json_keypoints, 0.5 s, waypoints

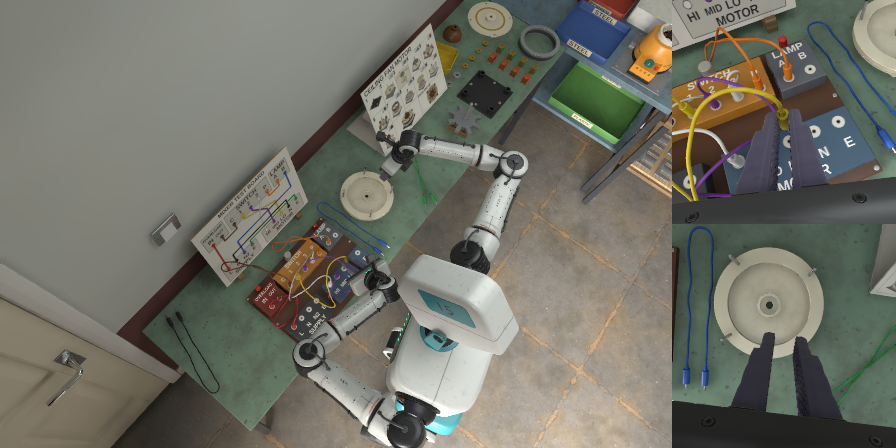R 378 -518 190, 17 -4 -98, -26 -97 -1, 20. L 375 -194 129, 60 -34 -72, -50 -87 0, 11. Base. Camera 245 379 1825, 12 -37 -92, -91 -41 5
{"right": {"points": [357.4, -513.0, 308.0, 383.1, -498.3, 189.9, 372.7, -537.3, 189.7]}, "left": {"points": [303.0, -152.5, 215.4, 367.5, -207.4, 128.9, 383.0, -180.4, 129.0]}, "base": [0.0, 0.0, 0.000]}

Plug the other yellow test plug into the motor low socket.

{"right": {"points": [357.3, -513.0, 308.0, 383.1, -498.3, 190.0, 372.7, -537.4, 189.8]}, "left": {"points": [298.0, -136.6, 191.6, 365.7, -187.5, 106.0, 375.7, -170.0, 105.9]}}
